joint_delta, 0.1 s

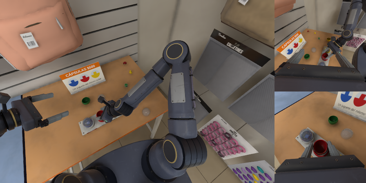R joints 9 59 39 127 31 -33 94, 400 72 64, 40 59 -70, 82 -57 0, 51. L joints 24 -3 -2 124 50 60 57, 382 198 282, 43 -75 -50, -89 -46 -6, 110. Torso joints 535. Base. Camera 40 -24 718, 54 -20 -82, -34 -94 0

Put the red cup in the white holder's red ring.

R512533494495469484501498
